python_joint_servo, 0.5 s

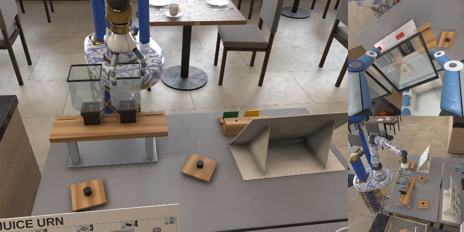R joints -22 1 -36 121 1 58 -28, 390 -76 352, 1 0 -100, 97 24 1, 113, tips 0 -69 148, 51 30 148, -56 33 147. Torso joints 588. Base. Camera 1294 -304 891, -71 33 -62, 40 92 3
arm.servo_j([-0.380, 0.026, -0.620, 2.107, 0.024, 1.009, -0.495])
arm.gripper.move(0.113)
arm.move_thumb(0.000, -0.069, 0.148)
arm.move_index(0.051, 0.030, 0.148)
arm.move_middle(-0.056, 0.033, 0.147)
torso.move(0.588)
base.move(0.000, 0.000, 0.000)

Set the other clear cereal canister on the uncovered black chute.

arm.servo_j([-0.378, 0.029, -0.619, 2.111, 0.026, 1.002, -0.498])
arm.gripper.move(0.099)
arm.move_thumb(0.000, -0.047, 0.149)
arm.move_index(0.024, 0.014, 0.145)
arm.move_middle(-0.026, 0.011, 0.145)
